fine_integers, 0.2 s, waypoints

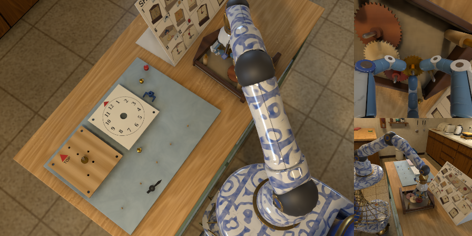R 478 -394 51, 1 0 -100, 97 -24 1, 28, tips 0 -22 132, 19 11 133, -19 11 133. Base. Camera 210 279 1213, 22 -28 -93, -82 -57 -3
47838,-39368,5109,24681,19348,94,2770,0,-2200,13210,1895,1068,13288,-1898,1075,13263,0,0,0

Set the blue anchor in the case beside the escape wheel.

49170,-36017,10109,24738,19477,174,2738,0,-2191,13209,1879,1060,13296,-1938,1081,13240,21,33,-1
